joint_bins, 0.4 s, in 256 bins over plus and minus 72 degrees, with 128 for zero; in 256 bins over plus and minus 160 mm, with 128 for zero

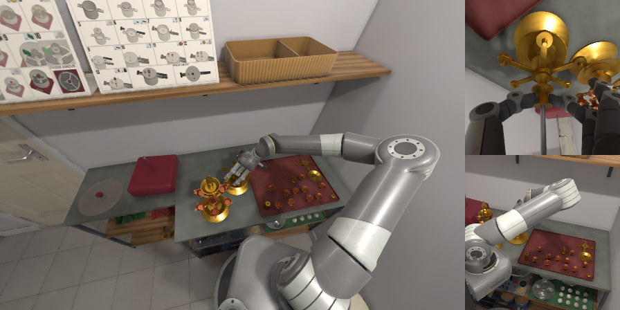R joints 33 62 68 116 -59 35 -130, 504 314 179, -3 55 -84, -100 2 5, 16, tips 0 -21 157, 30 95 175, 0 18 160, -30 94 177. Torso joints 843. Base. Head 18 50. Camera 13 179 907, 61 19 -77, 30 -95 0

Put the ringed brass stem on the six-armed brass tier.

128 128 128 128 128 128 128 25 128 123 130 128 128 128 128 138 133 128 128 128 128 128 128 128 128 128
